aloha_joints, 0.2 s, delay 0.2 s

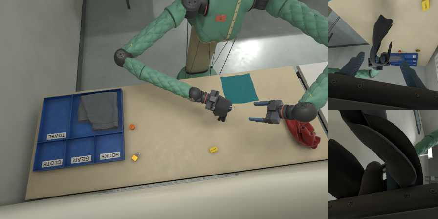R joints 65 62 -78 120 71 9 -161, 753 -133 338, 53 84 11, -83 49 26, 14. L joints 97 29 -93 83 -42 76 -74, 818 -31 382, -38 -59 -71, 84 -54 0, 85. Torso joints 718. Base. Camera 1086 -522 1237, -37 3 -93, 13 99 -2
[1.690, 0.509, -1.620, 1.444, -0.732, 1.332, -1.299, 0.77, 1.138, 1.087, -1.355, 2.101, 1.243, 0.157, -2.814, 0.12, 0.718, 0.000, 0.000, 0.000]

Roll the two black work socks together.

[1.690, 0.509, -1.620, 1.444, -0.732, 1.332, -1.299, 0.77, 1.129, 1.086, -1.346, 2.103, 1.250, 0.153, -2.823, 0.12, 0.718, 0.000, 0.000, 0.000]
